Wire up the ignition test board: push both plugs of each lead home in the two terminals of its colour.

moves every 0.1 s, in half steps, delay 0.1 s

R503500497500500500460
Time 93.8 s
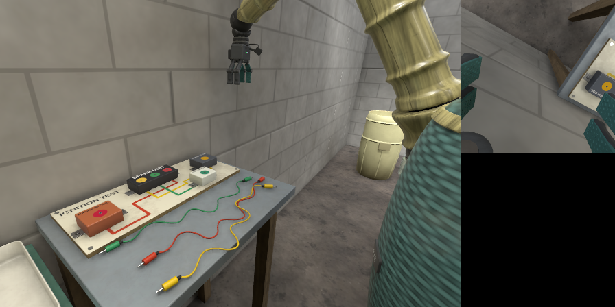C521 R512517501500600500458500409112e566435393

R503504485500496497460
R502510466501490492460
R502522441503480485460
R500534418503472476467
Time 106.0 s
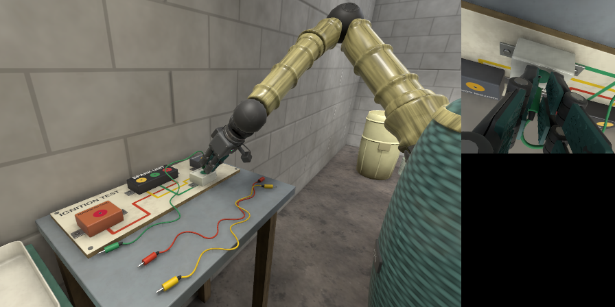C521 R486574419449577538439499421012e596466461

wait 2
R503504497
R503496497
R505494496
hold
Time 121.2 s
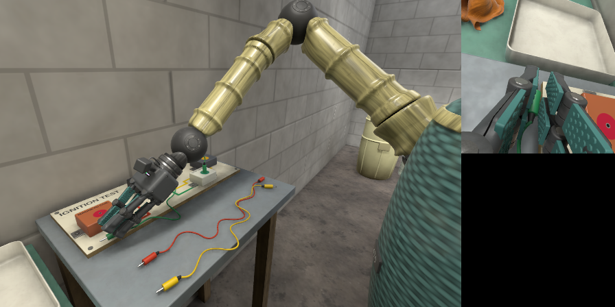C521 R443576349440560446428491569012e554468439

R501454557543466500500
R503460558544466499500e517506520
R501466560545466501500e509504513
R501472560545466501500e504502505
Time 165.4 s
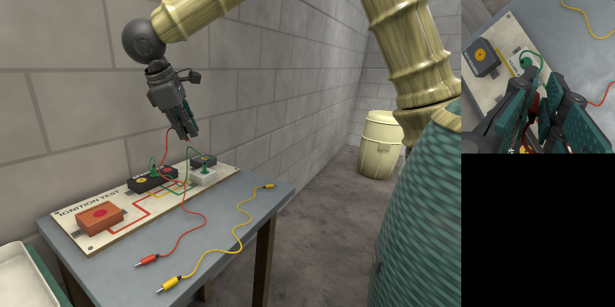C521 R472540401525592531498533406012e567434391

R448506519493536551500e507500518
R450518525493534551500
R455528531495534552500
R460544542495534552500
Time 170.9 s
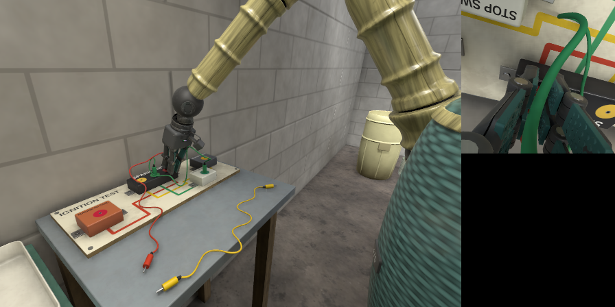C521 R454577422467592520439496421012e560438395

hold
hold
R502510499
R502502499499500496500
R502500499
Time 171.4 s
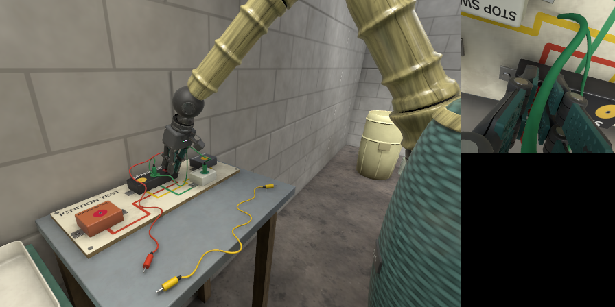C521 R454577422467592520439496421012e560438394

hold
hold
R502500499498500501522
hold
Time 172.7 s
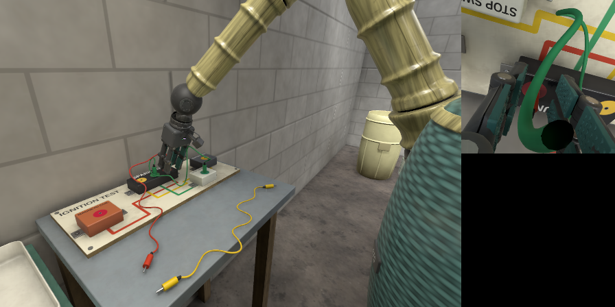C521 R454574422468593520439496421034e561438395

R499414469490504495500e533492529
R500412445478512490500e526500546
R504420422466520482500e514512559
R508442411456524477500
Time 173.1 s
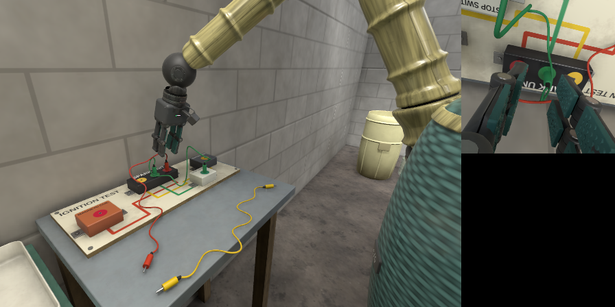C521 R454556413474596511433491426034e571434400

R511464406453526477508
R514484403453526477500
R516498402456524477500
R516510402453524477500
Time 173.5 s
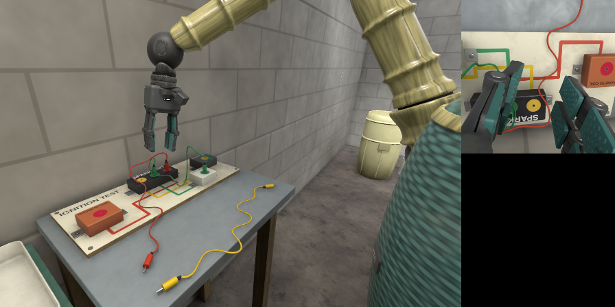C521 R456548393490598482419482445042e572437409

R516520405453526477500e456550559
R517530406453526477500
R518538408453526477500
R517546409453524477500
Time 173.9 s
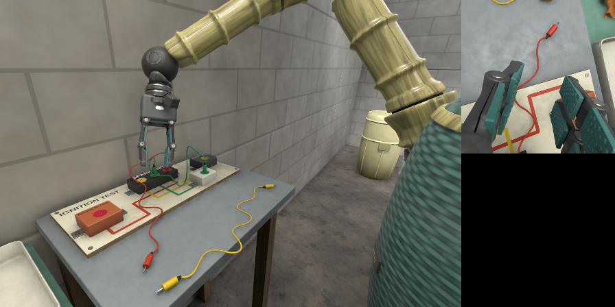C521 R459552375499590456408482464042e567444418

R517554409453526477500
R515566413453526477500
R513574417455526478500
R511576430460522481500
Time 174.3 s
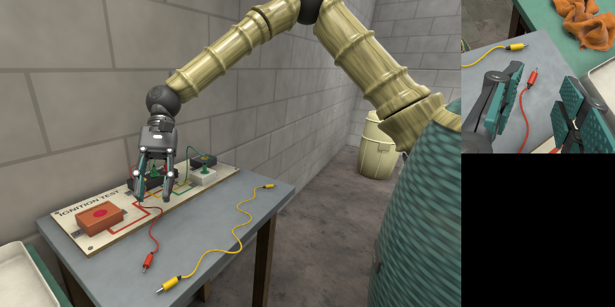C521 R462563356503571429401490487042e558457431

R510572447470516486500
R506560464483510493500
R503546476
R501526486
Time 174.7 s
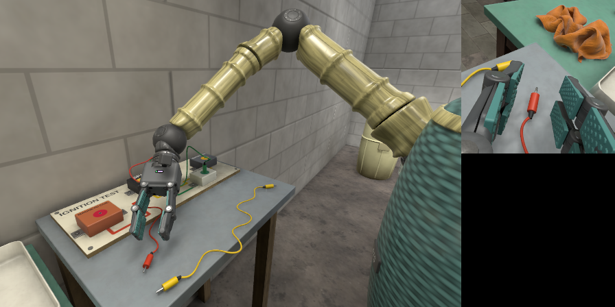C521 R463578344500553416400500500042e549474441

hold
hold
hold
R502508493499502498482
R501516489
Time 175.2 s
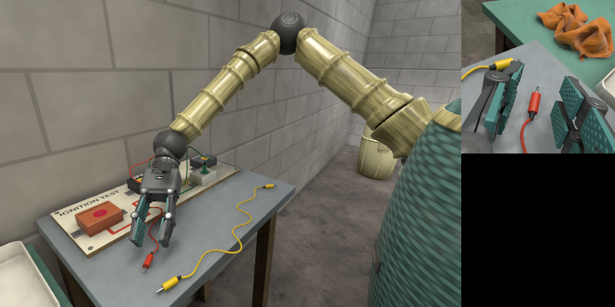C521 R463580343500553415400499500042e547476442

R500522487500502500500
R497522487
R498520489
R499516493
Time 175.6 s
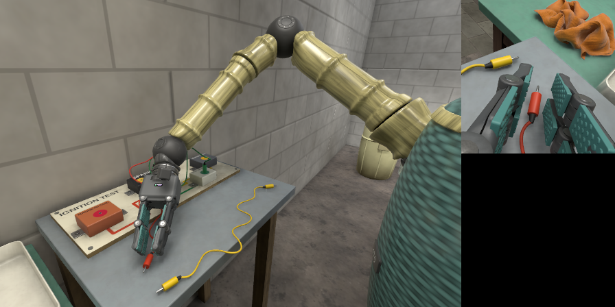C521 R463584341499553415400500501024e544479441

R500512494
R500508494
hold
hold
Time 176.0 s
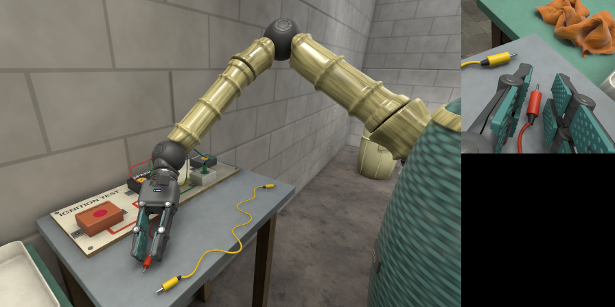C521 R462586340499553415400500501024e543480441

R502504499500500500490
R502502499500500500490
R502502499500500500490
R503502497500500500485
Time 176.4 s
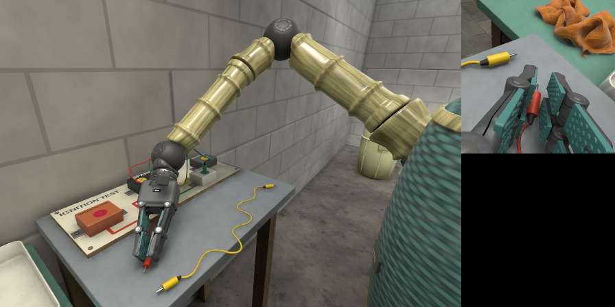C521 R462586340499553415400500501014e543480441

hold
hold
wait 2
Re494528518
Re499548538
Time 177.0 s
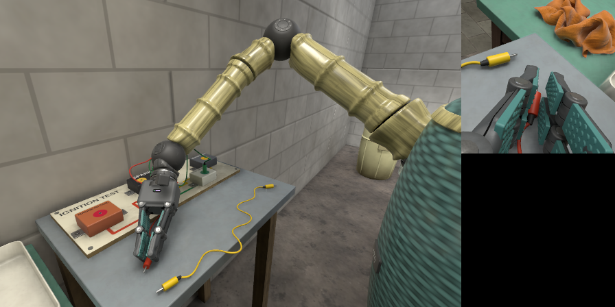C521 R462586340499553415400500501012e543480441

Re501558547
Re501562547
Re502566546
Re503566543
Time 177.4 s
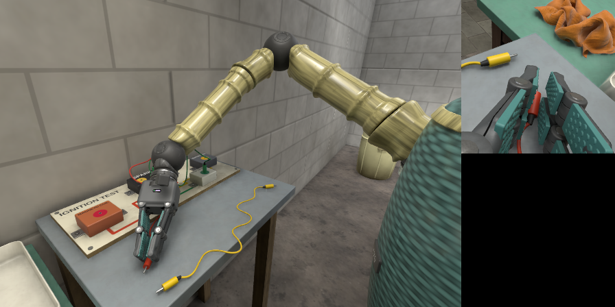C521 R462586339499553415400500501012e544489450

Re501570541
Re500568537
Re500568534
R500500500e502564530
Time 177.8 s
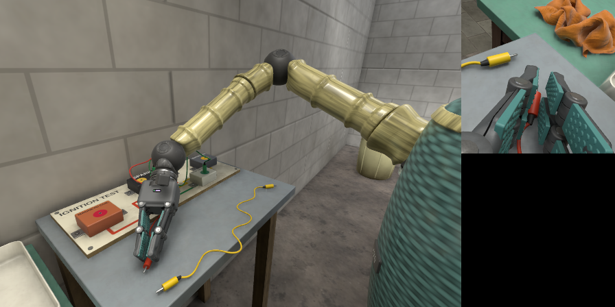C521 R462586339499553415400500501012e546501458

R498484501501500502500e503538519
R498464501504498505500e503496500
R493442504515492508500e499444474
R485434505529486512500e494410450
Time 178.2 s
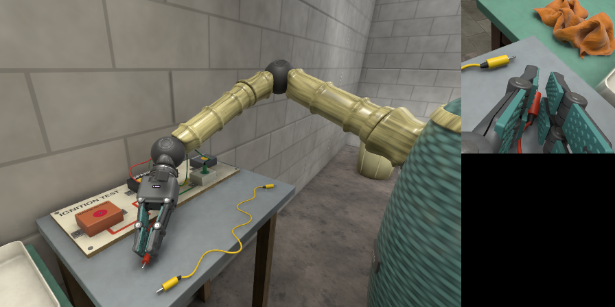C521 R462584340499554416400500501012e548506462

R477432510538482517500
R471438515544480520500
R468448517545478522500
R466458519548478522500
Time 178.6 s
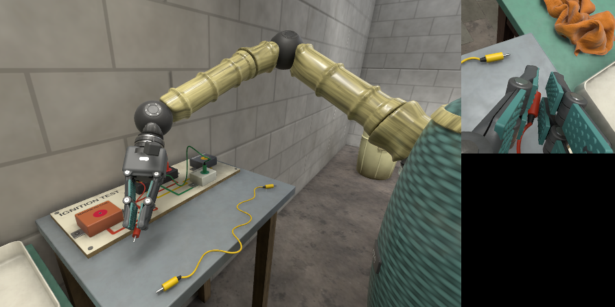C521 R457569343500573432402489487012e548484449

R464466520548478522500e485428412
R466470519547478520500
R466476522545478522500
R466482522547478523500
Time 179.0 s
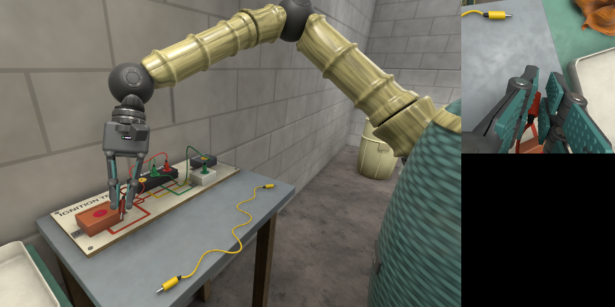C521 R449560347497591459408481466012e548466431

R467490520548476522500
R467494520548478522500e484462414
R466500522547478523500e485468415
R468506525547478523500
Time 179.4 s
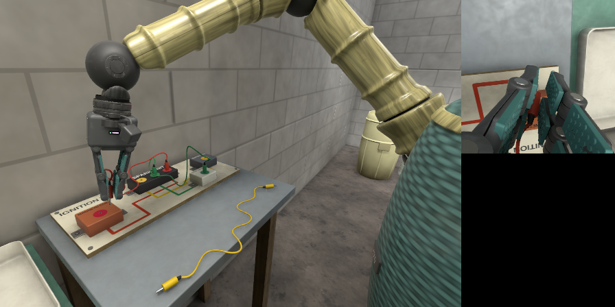C521 R442557352485598490418482445012e548453413

R471512522545478522500
R472516519545476522500
R476522518541480520500
R482524516536484517500e482494412
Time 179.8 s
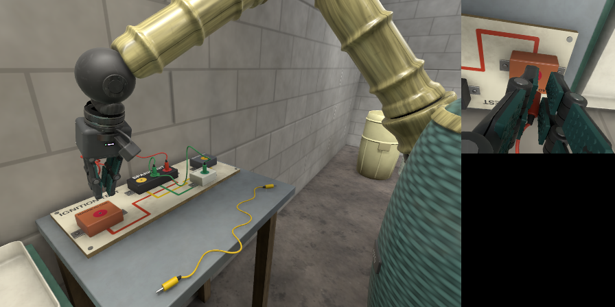C521 R435559357469593518431491428012e549445393

R488526510526488512500e476504439
R489530509515492508500e473512463
R495522507e476516484
R501510502
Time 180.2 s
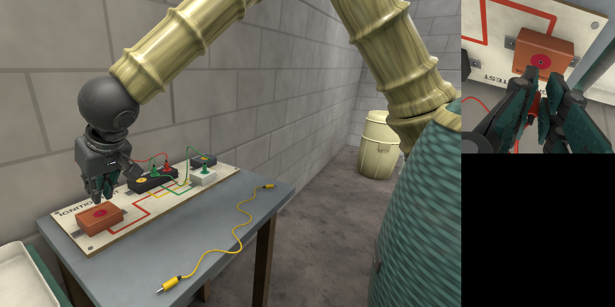C521 R431564360458585532439500421012e547443378

hold
hold
hold
R502502499
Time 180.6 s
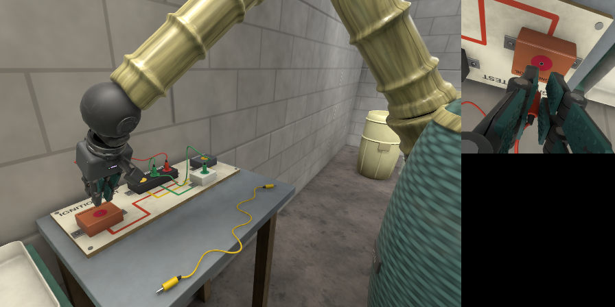C521 R431565360458585532439500421012e547443377

hold
R502502499
hold
hold
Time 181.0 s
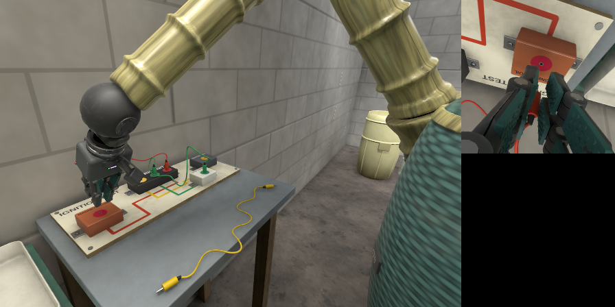C521 R431566360458585532439500421012e547444377

hold
R502514499
R502526499
R503532500
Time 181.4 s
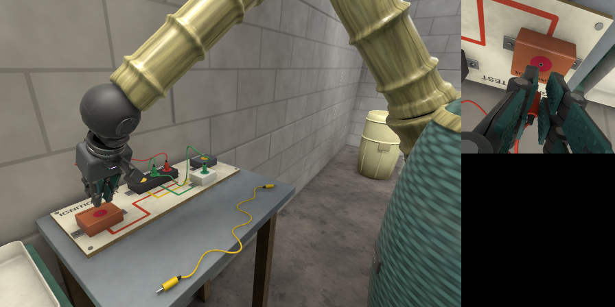C521 R431566360458585532439500421012e546444376

R503528500
R502520499
R502514499
R502512499
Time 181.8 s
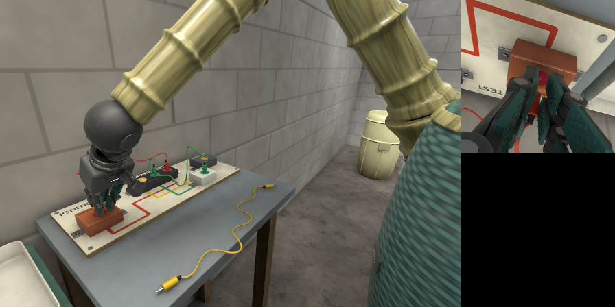C521 R430572360458585532439500421012e544446374

R503512500
R502512499e478518511
R502510499
R502508499
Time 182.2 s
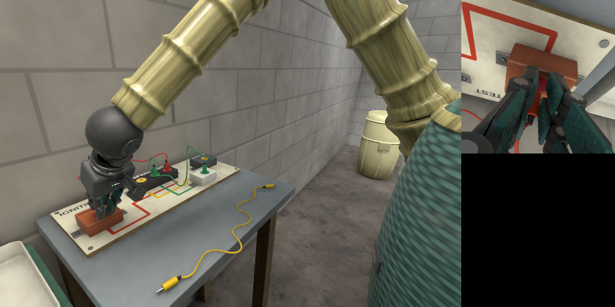C521 R431575360458585532439500421012e542446373

R502506499
hold
hold
R502502499492500491508
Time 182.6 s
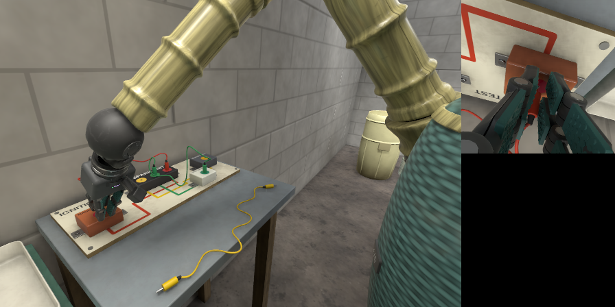C521 R431575360457584533439500421012e542446372

R502500499487500482500
R503500500482500479500
R503500500483498480490
R502504499490498488500
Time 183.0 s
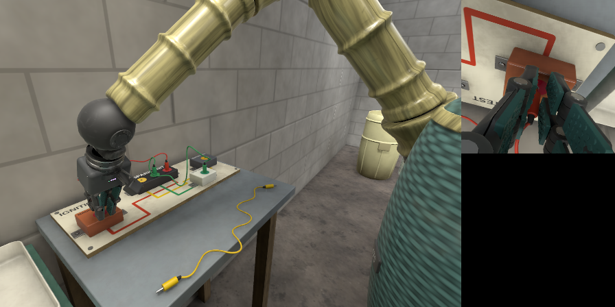C521 R430575361466590526439500421013e540450385

R502510499496500495500
hold
hold
hold
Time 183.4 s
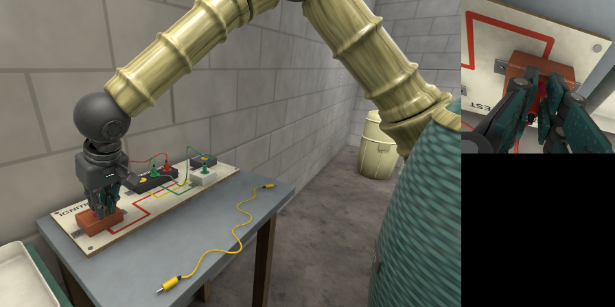C521 R430575361470593523439500421012e539452390

R503508497497500497500
hold
hold
R503512497
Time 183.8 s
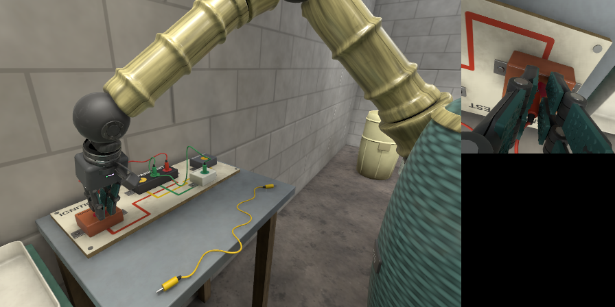C521 R430575361471593522439500421012e539452390

R503518497e476528518
R502522499497500497500e473530521
R502528499496500495500
R502532499
